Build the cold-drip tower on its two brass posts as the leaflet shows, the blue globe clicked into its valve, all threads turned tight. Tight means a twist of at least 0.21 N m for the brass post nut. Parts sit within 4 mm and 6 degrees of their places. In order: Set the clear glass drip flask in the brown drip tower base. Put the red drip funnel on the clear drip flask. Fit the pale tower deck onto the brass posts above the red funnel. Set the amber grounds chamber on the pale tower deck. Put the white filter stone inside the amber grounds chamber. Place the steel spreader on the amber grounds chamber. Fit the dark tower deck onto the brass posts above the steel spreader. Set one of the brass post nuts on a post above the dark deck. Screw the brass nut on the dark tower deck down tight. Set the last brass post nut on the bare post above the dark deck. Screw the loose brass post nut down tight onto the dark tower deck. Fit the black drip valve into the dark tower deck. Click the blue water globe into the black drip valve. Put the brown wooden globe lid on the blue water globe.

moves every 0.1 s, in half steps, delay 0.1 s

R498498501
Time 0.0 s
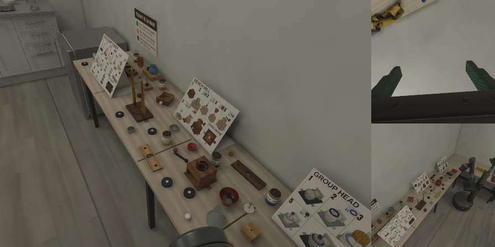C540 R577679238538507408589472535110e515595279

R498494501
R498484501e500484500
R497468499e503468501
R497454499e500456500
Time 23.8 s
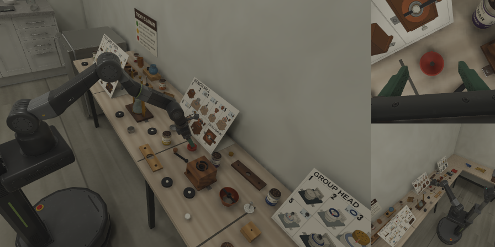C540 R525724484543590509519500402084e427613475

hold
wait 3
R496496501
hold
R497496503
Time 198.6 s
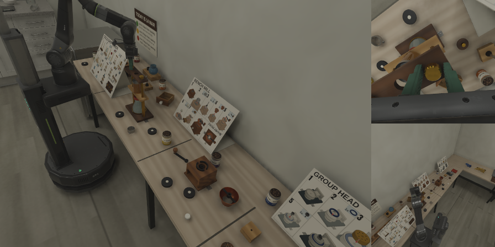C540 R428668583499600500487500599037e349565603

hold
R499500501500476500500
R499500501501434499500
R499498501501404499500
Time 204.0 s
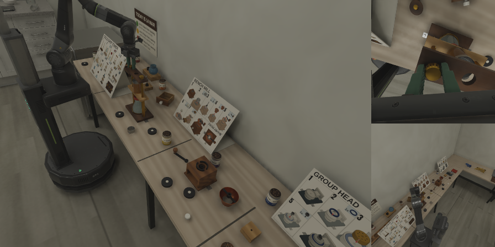C540 R428668583500600500585500448027e349565603

R496500501500606500500
R496500501500608500500
R494500503500608500500
R494500503500606500500
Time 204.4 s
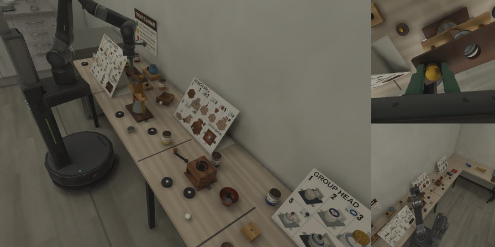C540 R428668582500600500514500401027e349565603

R494500503500606500500
R494500503500606500500
R494500503501608501500
R496500504501608501500
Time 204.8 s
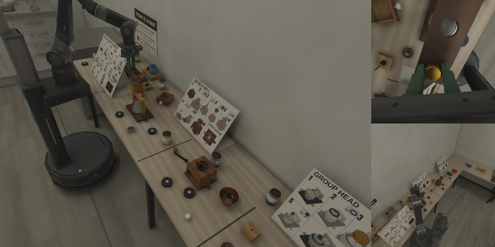C540 R428668582501600500440500420027e348565603

R496500504501606501500
R496500504500606500500
R496500504500606500500
R496500504501606501500
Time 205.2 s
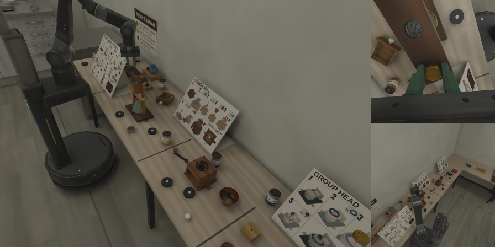C540 R428668582500600500401500486027e349565603

R496500504501608501500
R496500504500608500500
R497500505500606500500
R498500504500606500500
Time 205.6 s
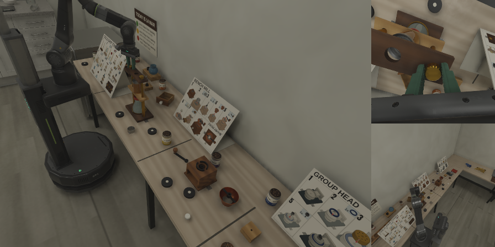C540 R428668582500600500421500561027e349565603

R498500504500606500500
R498500504500584500500
R498500504500542500500
hold
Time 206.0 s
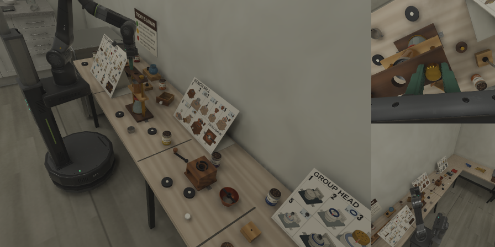C540 R428668582500600500481500598027e349565603

hold
R497500503500500500510
R497500503500500500509
hold
R500498503500498500500
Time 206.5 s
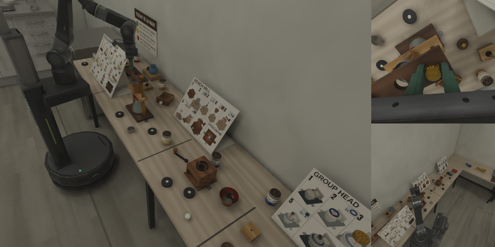C540 R428668582500600500486500599027e349565603

R499498501500492500500
R499498501500456500500
R497498500500416500500
R497498500500396500500
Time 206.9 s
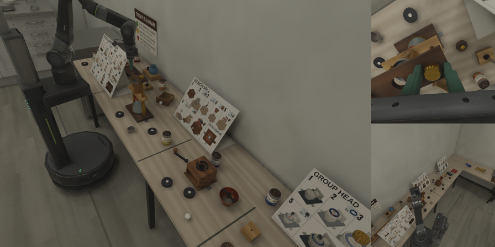C540 R428668583499600500480500598036e349566603

R497500500500394500500
R497500503500394500500
R497498503500394500500
R499498501501394499500
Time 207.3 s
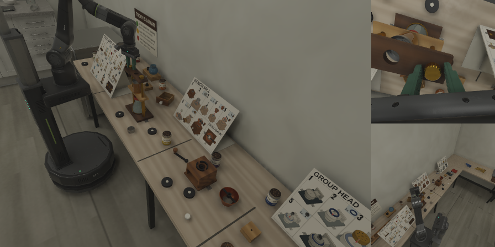C540 R428668583499600500414500550036e349566603

R497498500501394499500
R497498500500392500500
R499498501500392500500
R499498501500394500500
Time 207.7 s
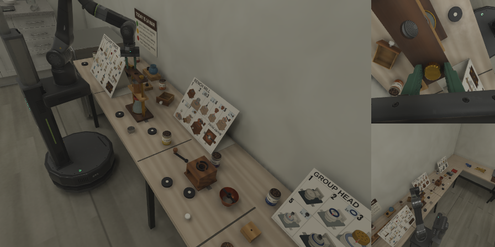C540 R428668583500600500403500474036e349565603

R497498500500394500500
R496498501500394500500
R497500503500394500500
R499500501500394500500
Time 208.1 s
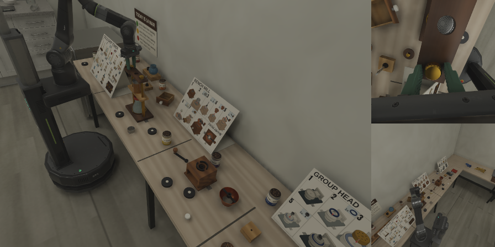C540 R428668583500600500450500413036e349565603

R499498501500392500500
R497498500500392500500
R497498500500394500500
R499498501500394500500
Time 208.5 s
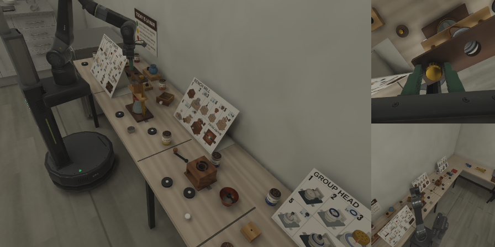C540 R428668583500600500526500404036e349565603

R497498503500394500500
R497500503501394499500
R497498500501394499500
R497498500500394500500
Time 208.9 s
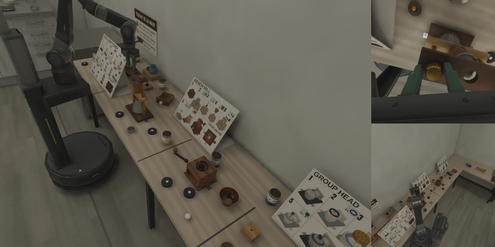C540 R428668583500600500581500442036e349565603

R499498501500392500500
R497500503500392500500
R496498501500394500500
R496498501501394499500
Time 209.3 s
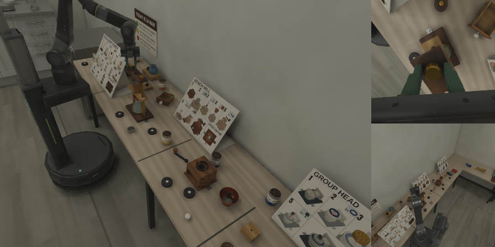C540 R428668583499600501596500527036e349566603

R499498501501394499500
R497500500499394499500
R497498500499400499500
R497498503500436500500
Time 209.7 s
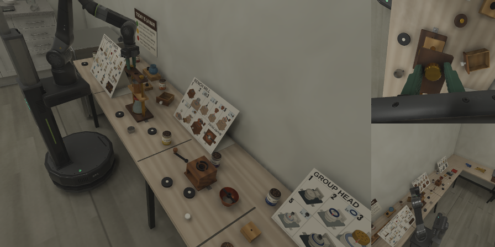C540 R428668583499600500550500587036e349566603

R499498501
hold
R497498500500500500464
hold
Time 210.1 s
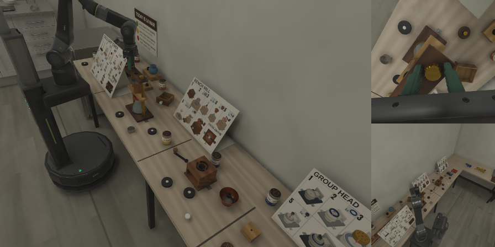C540 R428668583499600500523500597036e349566603

hold
hold
R497500503501508499500
R497500503501544499500
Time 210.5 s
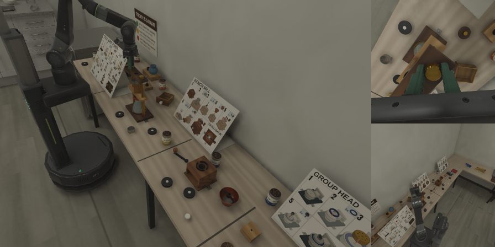C540 R428668583499600500523500597027e349566603

R497500503500584500500
R497500503500602500500
R497500503500606500500
R497500503500608500500
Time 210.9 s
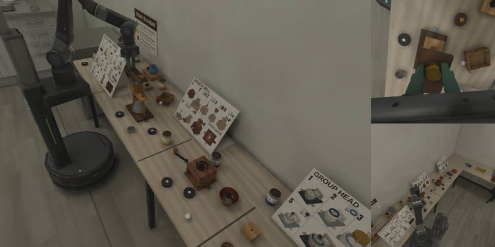C540 R428668583500600500567500574027e349565603

R497500503500608500500
R497500503500606500500
R496500501500606500500
R496500501500606500500
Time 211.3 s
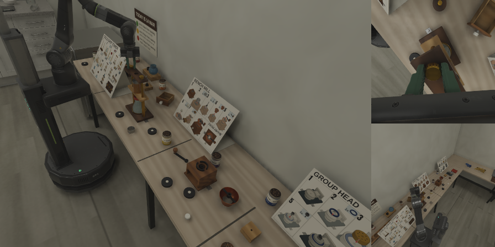C540 R428668583500600500599500514027e349565603

R496500501500608500500
R496500501500608500500
R496500501500606500500
R496500501499606501500
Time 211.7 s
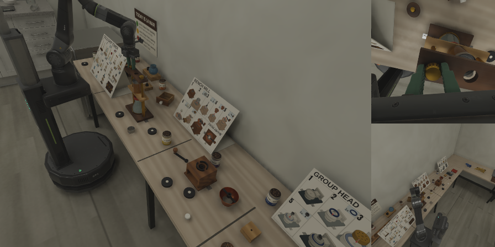C540 R428668583500600500573500432027e349565603

R496500501499608501500
R494500503500608500500
R494500503500606500500
R494500503500606500500
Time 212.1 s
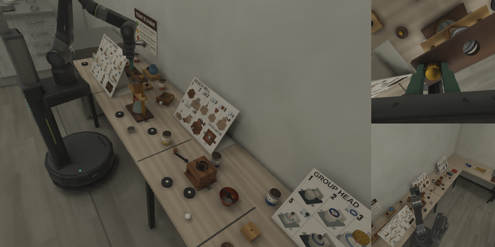C540 R428668582500600500504500400027e349565603

R494500503500606500500
R494500503501608501500
R496500504501608501500
R496500504500606500500
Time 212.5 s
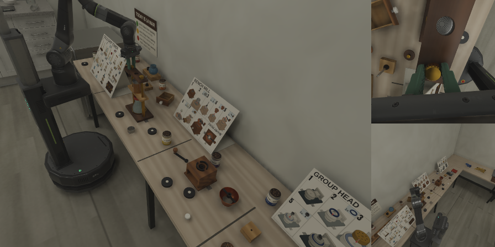C540 R428668582500600500432500427027e349565603

R496500504500606500500
R496500504500608500500
R496500504500608500500
R496500504500606500500
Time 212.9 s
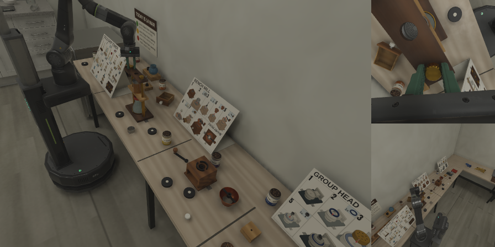C540 R428668582500600499400500496027e349565603

R496500504500606500500
R496500504500606500500
R497500503500608500500
R497500503500608500500
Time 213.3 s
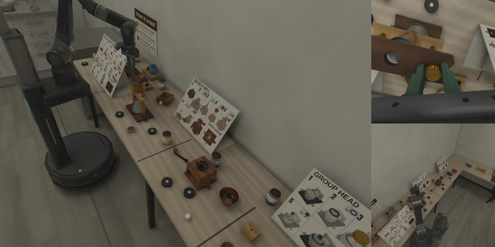C540 R428668582500600500427500568027e349565603

R498500504500600500500
R498500504500562500500
R497500503500524500500
hold
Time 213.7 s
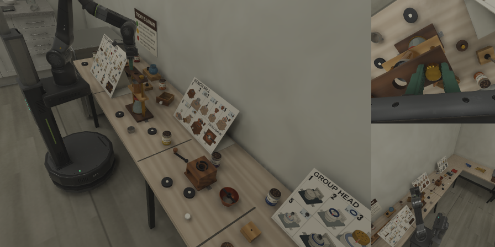C540 R428668582499600500481500598027e349566603

hold
R497500503500498500510
R497500503500498500509
hold
hold
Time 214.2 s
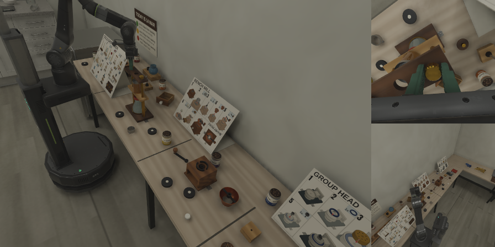C540 R428668582499600500486500599027e349566603

R499498501500492500500
R499498501500456500500
R499498501500418500500
R497498500500398500500
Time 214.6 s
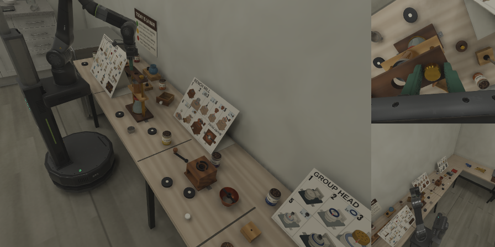C540 R428668583499600500473500596036e349566603

R497498500501394499500
R497498500501392499500
R499498501500392500500
R499498501500394500500
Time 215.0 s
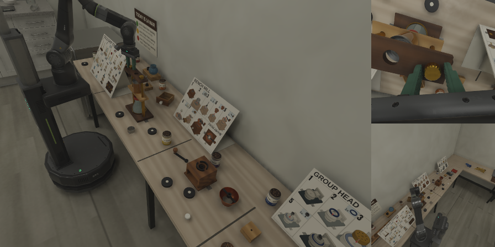C540 R428668583500600500413500550036e349566603

R499500501500394500500
R497500500500394500500
R496498501500394500500
R497498503500394500500
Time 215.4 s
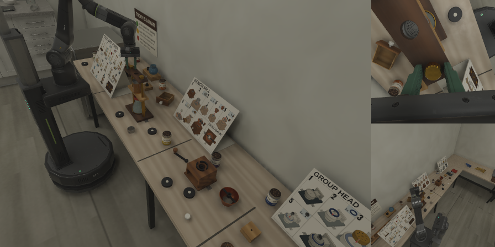C540 R428669583499600500403499474036e349566603

R499498501500392500500
R499498501500392500500
R497498500501394499500
R496498501501394499500
